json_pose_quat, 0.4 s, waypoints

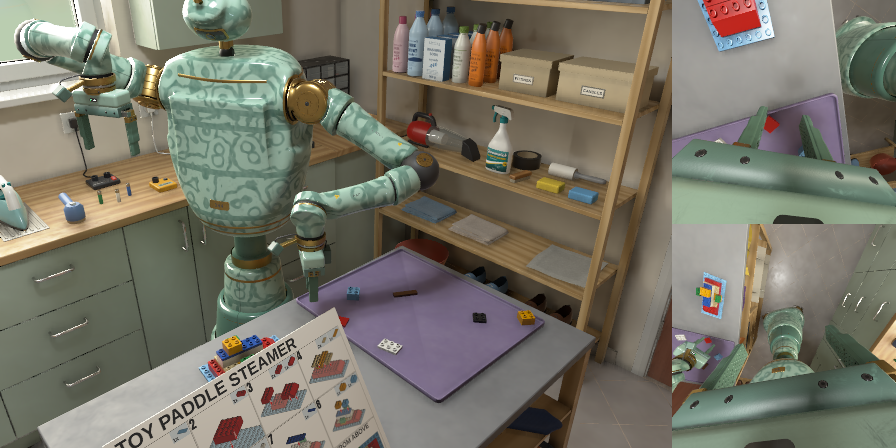R 403 -84 446, 0 0 -100, 0 -100 0, 110. L 290 325 96, 0 0 -100, -86 -50 0, 46. Base. Camera 1313 772 838, -83 -31 -45, -35 94 -1
{"right": {"position": [0.403, -0.084, 0.446], "rotation": [0.000, 1.000, 0.000, -0.002], "gripper": 0.110}, "left": {"position": [0.290, 0.325, 0.096], "rotation": [0.001, 0.867, -0.499, 0.002], "gripper": 0.046}, "base": [0.000, 0.000, 0.000]}

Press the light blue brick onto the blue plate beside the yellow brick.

{"left": {"position": [0.164, 0.384, 0.061], "rotation": [-0.001, 0.796, -0.606, 0.000]}}
